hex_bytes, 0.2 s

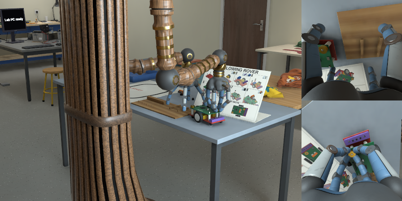R 359 609 2014, 0 100 0, -86 0 51, 18, tips 0 -19 178, 19 0 178, 0 19 178, -18 0 178. L 204 622 2167, 0 100 0, -98 0 20, 195, tips 0 110 178, 110 0 178, 0 -110 179, -110 0 178. Base. Camera 1467, 0 27 96, 100 1 0

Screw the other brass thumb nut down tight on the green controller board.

8068078028007FEC9DFC4800800800800800800800800800800800800800800800800800800005800800800800800800800800800800800800800800800
